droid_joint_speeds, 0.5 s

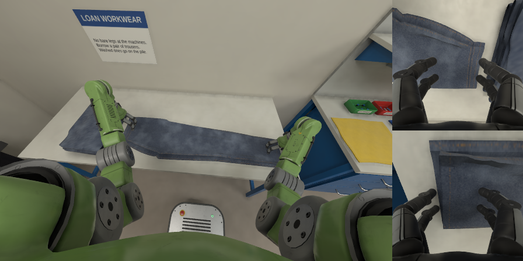R joints 33 13 34 55 136 129 12, 496 -449 31, 0 6 -100, 1 100 6, 76, tips 19 -46 147, 18 46 147, -18 47 146, -18 -46 147. L joints 30 13 56 43 121 146 1, 520 452 151, 0 0 -100, 0 100 0, 76, tips 19 46 147, 18 -46 146, -18 -46 146, -18 46 146. Torso joints 724. Base. Camera 105 6 759, 56 5 -82, 9 -100 0

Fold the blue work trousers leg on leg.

[0.00, 0.01, -0.03, -0.01, 0.03, -0.04, 0.02, 0.39, 0.000, 0.000, 0.000, 0.000, 0.000, 0.000, 0.000, 0.000, 0.000, 0.000, 0.000, 0.000, 0.00, 0.00, 0.00, 0.00, 0.00, 0.00, 0.00, 0.39, 0.000, 0.000, 0.000, 0.000, 0.000, 0.000, 0.000, 0.000, 0.000, 0.000, 0.000, 0.000, 0.000, 0.000, 0.000, 0.000]
